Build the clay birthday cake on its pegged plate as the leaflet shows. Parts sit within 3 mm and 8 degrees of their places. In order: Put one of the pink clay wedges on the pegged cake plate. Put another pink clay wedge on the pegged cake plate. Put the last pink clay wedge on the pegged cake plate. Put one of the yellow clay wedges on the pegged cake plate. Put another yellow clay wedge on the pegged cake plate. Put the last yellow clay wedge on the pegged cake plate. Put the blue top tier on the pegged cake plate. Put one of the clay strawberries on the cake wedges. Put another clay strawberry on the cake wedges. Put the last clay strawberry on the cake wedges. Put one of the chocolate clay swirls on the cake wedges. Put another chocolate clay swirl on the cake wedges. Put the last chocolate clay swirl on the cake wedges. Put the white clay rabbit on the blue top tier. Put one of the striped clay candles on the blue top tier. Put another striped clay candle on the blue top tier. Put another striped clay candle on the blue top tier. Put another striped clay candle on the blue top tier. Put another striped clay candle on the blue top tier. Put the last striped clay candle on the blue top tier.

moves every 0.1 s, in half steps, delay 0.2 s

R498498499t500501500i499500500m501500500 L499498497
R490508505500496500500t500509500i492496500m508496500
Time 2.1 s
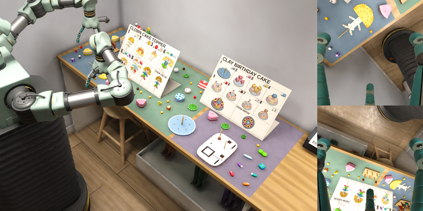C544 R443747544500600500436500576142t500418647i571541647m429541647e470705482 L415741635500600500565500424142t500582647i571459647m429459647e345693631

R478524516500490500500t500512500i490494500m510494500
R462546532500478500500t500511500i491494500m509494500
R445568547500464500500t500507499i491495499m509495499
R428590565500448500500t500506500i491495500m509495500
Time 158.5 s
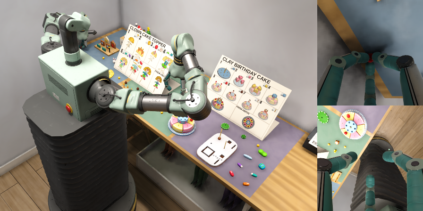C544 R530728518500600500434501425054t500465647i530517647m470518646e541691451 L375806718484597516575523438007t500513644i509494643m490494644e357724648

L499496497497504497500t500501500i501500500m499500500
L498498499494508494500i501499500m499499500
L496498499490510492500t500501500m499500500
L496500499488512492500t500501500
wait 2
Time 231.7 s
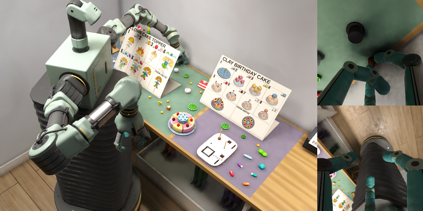C544 R484713425501600500401501517054t500465647i530517647m470518646e433676381 L549808682533594508465504594024t500517638i482510595m480488647e475711659

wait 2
Lt500496502m503502501
hold
Lt500495501
Lt500493499m504503500
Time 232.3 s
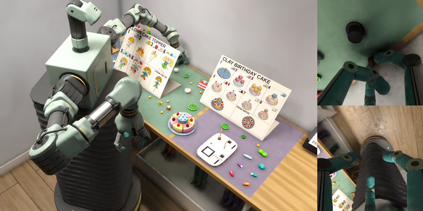C544 R484713425501600500401501517054t500465647i530517647m470518646e433676381 L549808682533594508465504594022t500515639i482510595m481489648e475711659

Lt500493498m505503499
Lt500492497
Lt500491496m506504498
Lt500491496
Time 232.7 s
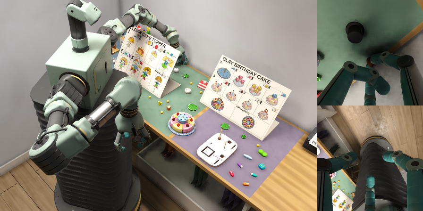C544 R484713425501600500401501517054t500465647i530517647m470518646e433676381 L549808682533594508465504594017t500509639i482510595m483489649e475711659

Lt500498499
Lt500503502m503502499
Lt500505503m503502499
Lm504502498
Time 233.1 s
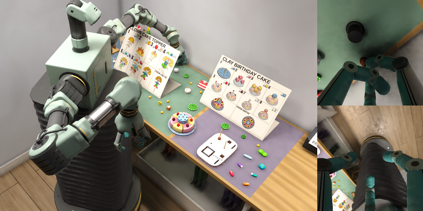C544 R484713425501600500401501517054t500465647i530517647m470518646e433676381 L549808682534594508465505594008t500501635i482510595m487493647e475711659

Lt500502501m504502498
Lm504502498
hold
hold
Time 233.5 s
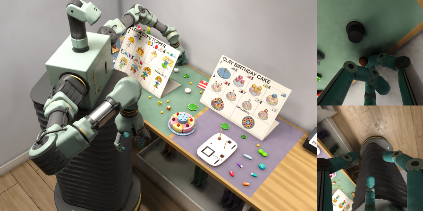C544 R484713425501600500401501517054t500465647i530517647m470518646e433676381 L549808682534594508465505594009t500505638i482510595m490494646e475711659

hold
L497496497
L494496494m501501500
L492496491
L489496488
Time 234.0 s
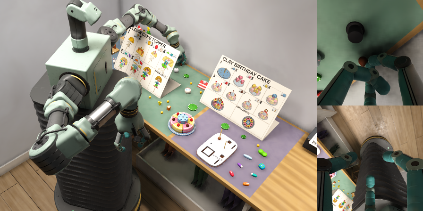C544 R484713425501600500401501517054t500465647i530517647m470518646e433676381 L549808682533594508465504594008t500505638i482510595m491495645e475711659

L488496485
L488496485
L486496485
L488496485
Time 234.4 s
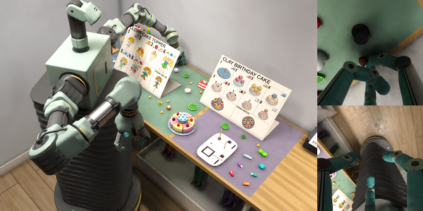C544 R484713425501600500401501517054t500465647i530517647m470518646e433676381 L547808680533594508465504594008t500506638i482510595m491496646e474710659

L488496485
L490496486
L491496489
L492496491
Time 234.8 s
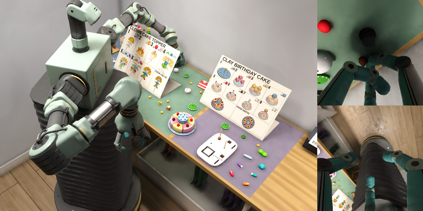C544 R484713425501600500401501517054t500465647i530517647m470518646e433676381 L546808678533594508465504594008t500506638i482510595m491495646e472709660

hold
hold
hold
hold
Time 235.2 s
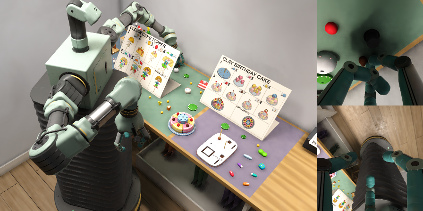C544 R484713425501600500401501517054t500465647i530517647m470518646e433676381 L545808677533594508465504594008t500506638i482510595m491495646e471709660

L498484499
L498470499499502502500
L499446496499504510500
L499430489499508521500
L498424480499512535500
L497422476498514544500
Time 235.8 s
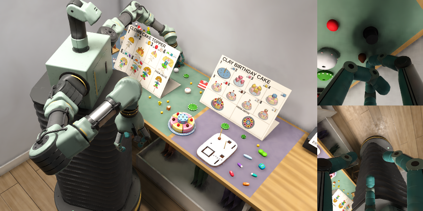C544 R484713425500600500401501517054t500465647i530517647m470518646e433676381 L545804677532595507466504594008t500506638i482510595m491495646e470707661

L497430472498514544500
L497438472496512539500
L497456478498508527500
L496472486
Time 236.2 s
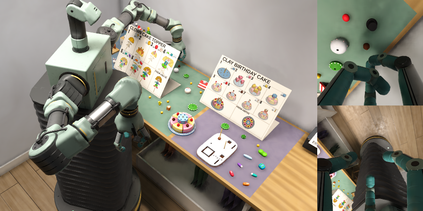C544 R484713425501600500401501517054t500465647i530517647m470518646e433676381 L545794674512599505472498596008t500506638i482510595m491495646e474707659

hold
hold
hold
hold
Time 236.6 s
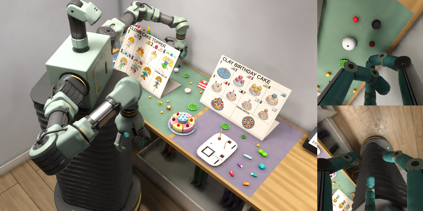C544 R484713425500600500401500517054t500465647i530517647m470518646e433676381 L544790672504600504475497597008t500506638i482510595m491495646e476707659

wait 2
Lt500503502i501500505m498499501
Lt500520509i513493530m483490506
Lt500545513i546473553m460477507
Lt500560508i571459546m447469501
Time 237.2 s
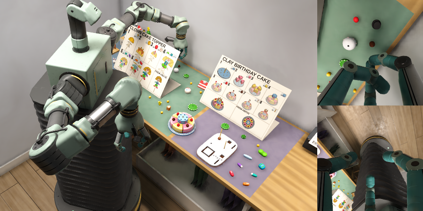C544 R484713425501600500401501517054t500465647i530517647m470518646e433676381 L544789672503600504475497597014t500512642i484509605m487493648e476707658

Lt500554498i568461522m455473494
Li548472500m473484493
Li526485494
hold
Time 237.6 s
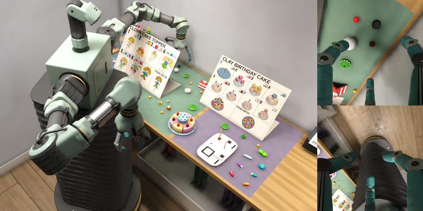C544 R484713425501600500401501517054t500465647i530517647m470518646e433676381 L544790672503600504475497597132t500578648i558466651m433461648e476707659

hold
hold
hold
Lt500491500i494503500m506503500
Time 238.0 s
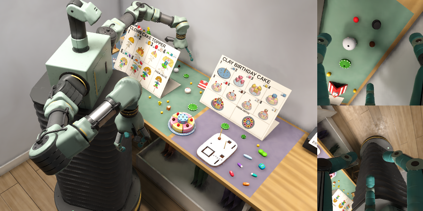C544 R484713425501600500401501517054t500465647i530517647m470518646e433676381 L544789672503600504475497597142t500582646i570459647m429459647e476707659

Lt500487500i490506500m510506500
Lt500488500i490506500m510506500
Lt500492500i491505499m509505499
Lt500495500i490506500m509505500
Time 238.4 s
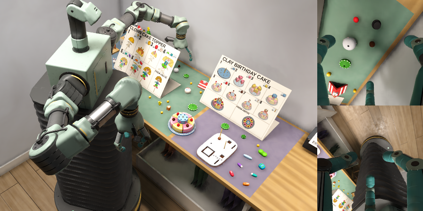C544 R484713425501600500401501517054t500465647i530517647m470518646e433676381 L544789672503600504475497597124t500569647i561465647m439465647e476707658

Lt500496500i490506500m509505500
Lt500495500i489506500m510506500
Lt500493500i490506500m510506500
Lt500492500i490506500m510506500
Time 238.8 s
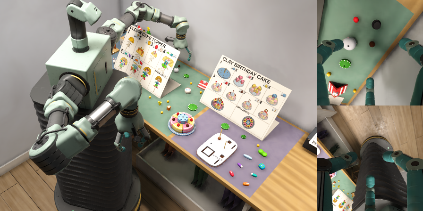C544 R484713425501600500401501517054t500465647i530517647m470518646e433676381 L544789672503600504475497597102t500563647i549472647m450471647e476707658

Lt500492500i490506496m510506498
Lt500492500i490506492m510506494
Lt500492500i489506488m510506490
Lt500491499i489506490m511506488
